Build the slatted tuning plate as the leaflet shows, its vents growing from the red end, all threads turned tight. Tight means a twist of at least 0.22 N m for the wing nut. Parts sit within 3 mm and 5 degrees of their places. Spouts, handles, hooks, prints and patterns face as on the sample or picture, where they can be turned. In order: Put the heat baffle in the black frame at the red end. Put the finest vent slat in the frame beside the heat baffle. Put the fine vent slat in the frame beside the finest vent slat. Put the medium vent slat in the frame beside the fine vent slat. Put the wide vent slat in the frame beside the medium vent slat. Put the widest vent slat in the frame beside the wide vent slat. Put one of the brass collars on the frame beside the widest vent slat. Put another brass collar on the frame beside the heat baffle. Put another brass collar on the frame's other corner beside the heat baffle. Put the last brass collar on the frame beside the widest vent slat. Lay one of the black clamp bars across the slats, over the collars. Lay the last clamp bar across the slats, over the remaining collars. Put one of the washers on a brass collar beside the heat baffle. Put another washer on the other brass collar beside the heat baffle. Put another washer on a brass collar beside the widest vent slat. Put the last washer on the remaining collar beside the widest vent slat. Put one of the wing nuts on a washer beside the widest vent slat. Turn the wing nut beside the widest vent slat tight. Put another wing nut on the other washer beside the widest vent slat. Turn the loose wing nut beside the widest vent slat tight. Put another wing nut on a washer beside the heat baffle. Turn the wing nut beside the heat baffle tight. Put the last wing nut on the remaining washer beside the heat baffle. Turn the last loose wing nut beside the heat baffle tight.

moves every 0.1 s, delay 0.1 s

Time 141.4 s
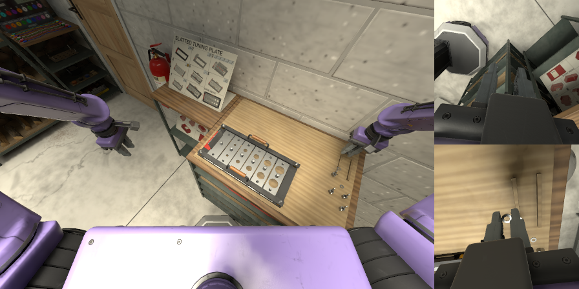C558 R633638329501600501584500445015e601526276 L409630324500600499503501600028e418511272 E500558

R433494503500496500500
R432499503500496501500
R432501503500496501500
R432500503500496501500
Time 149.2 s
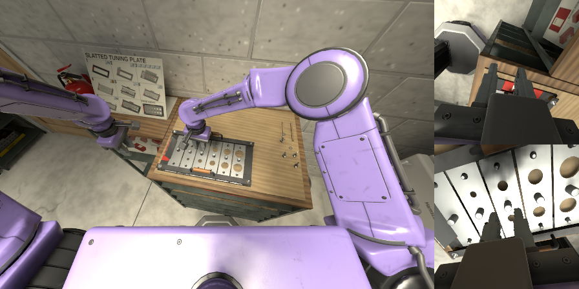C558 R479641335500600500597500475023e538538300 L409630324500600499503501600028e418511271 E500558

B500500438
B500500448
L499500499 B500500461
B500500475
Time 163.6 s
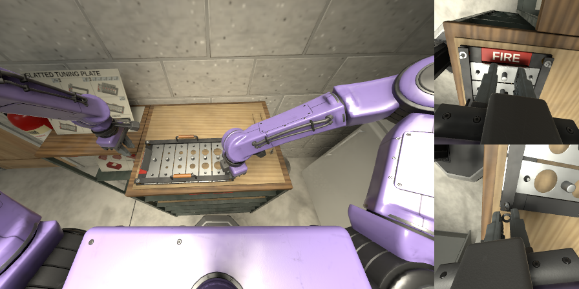C558 R512642305500600500462500592014e582541301 L409630324500600499503501600028e418511272 E500558

R500500500
hold
R500501500
R502506501e502507502
R503512501
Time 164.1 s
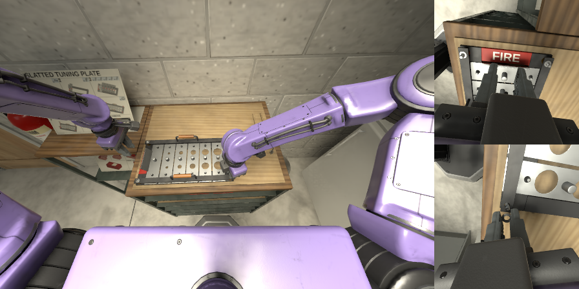C558 R512642305500600500462500592014e582542301 L409630324500600499503501600028e418511272 E500558

R503514501
R501513500
R500511500
R500509500
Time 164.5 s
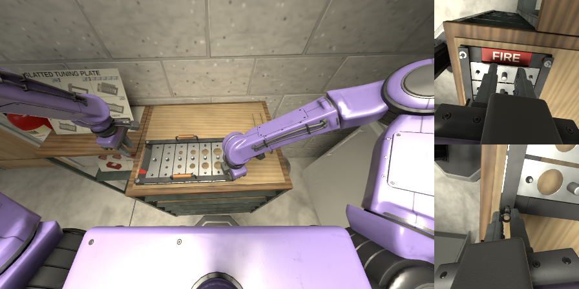C558 R512646305500600500462500593014e582544303 L409630324500600499503501600028e418511271 E500558

R500508500
R500508499
R500509499
R500511499
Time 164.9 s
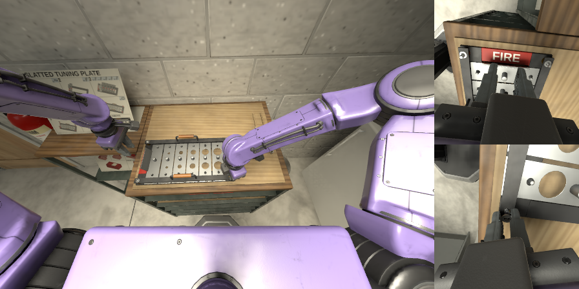C558 R512649305500600500462500593015e580545304 L409630324500600500503500600028e418511272 E500558

hold
hold
hold
hold
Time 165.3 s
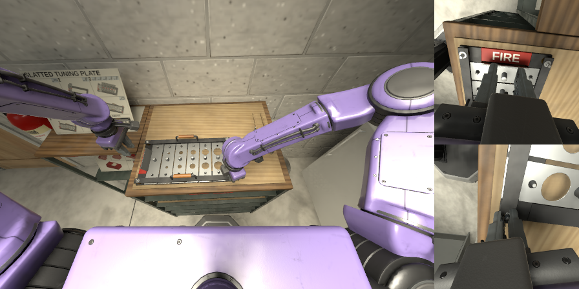C558 R512651305500600500462500593010e580546304 L409630324500600499503501600028e418511271 E500558

R500500500500500500504
hold
hold
R501499500
R502498500
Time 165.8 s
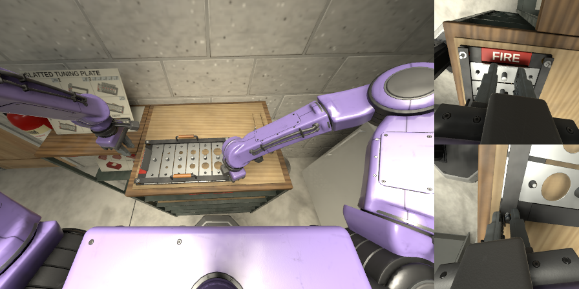C558 R512651305500600500462500593015e580546305 L409630324500600499503501600028e418511271 E500558

R503498501
R503498501
R503499501
R503499501
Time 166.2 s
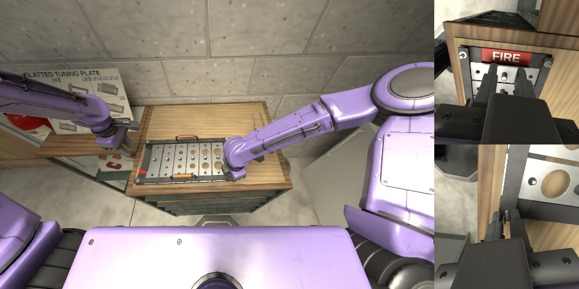C558 R513651305500600500462500593015e581546304 L409630324500600499503501600028e418511271 E500558

hold
hold
hold
R503500501
R504500502
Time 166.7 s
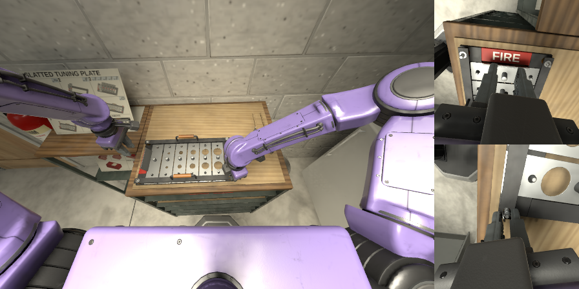C558 R514651305500600500462500593015e582546304 L409630324500600499503501600028e418511271 E500558

R506500502
R506500502
R505500501
R504500500
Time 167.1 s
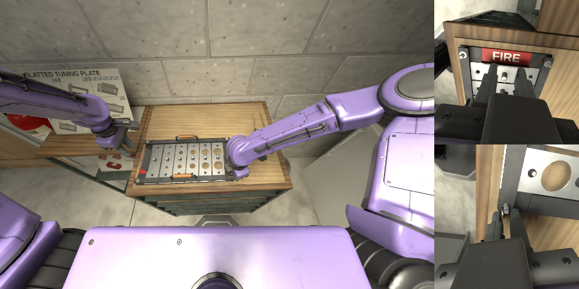C558 R516651306500600500462500593015e583546303 L409630324500600499503501600028e418511271 E500558

R503500499
R503500498
hold
hold
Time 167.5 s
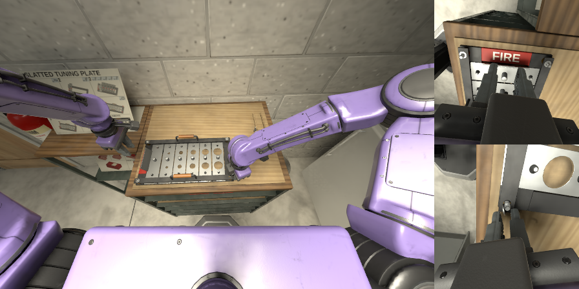C558 R517651306500600500462500593015e584546303 L409630324500600499503501600028e418511271 E500558

hold
R500500499500500500486
hold
hold
hold
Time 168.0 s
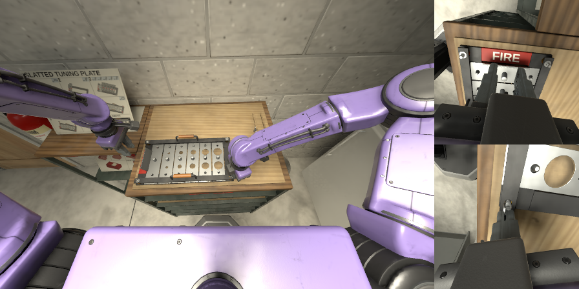C558 R517651305500600500462500593001e584546303 L409630324500600499503501600028e418511271 E500558

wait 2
R500499500
R500498500
R500496500
R500494500
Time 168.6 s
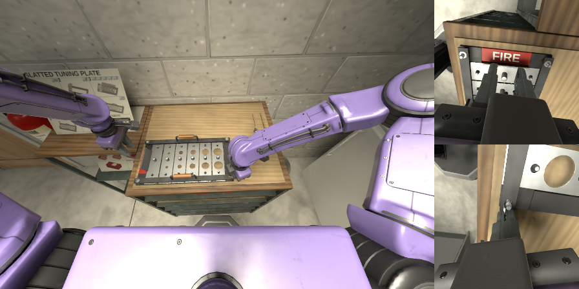C558 R517650305500600500462500593001e584545302 L409630324500600499503501600028e418511271 E500558

R500492500
R500491500
R500491500
R500492500
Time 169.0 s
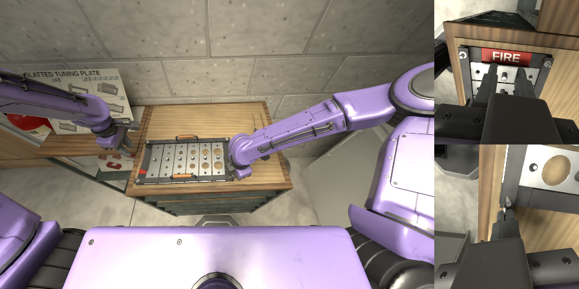C558 R517647305500600500462500593001e585543301 L409630324500600499503501600028e418511271 E500558

R500495500
hold
hold
hold
R503496504498500499500
